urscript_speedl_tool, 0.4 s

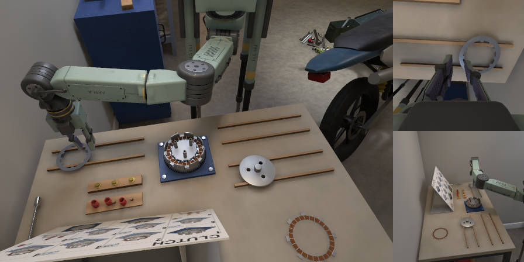R -372 596 454, 1 100 1, -98 1 -20, 26. Base. Camera 661, -3 77 64, 100 4 0

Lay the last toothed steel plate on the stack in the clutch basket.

speedl(in_tool([-0.001, 0.012, 0.014, -0.01, 0.00, 0.02]), a=5)
rq_move(200)
set_base([0.000, 0.000, 0.000])
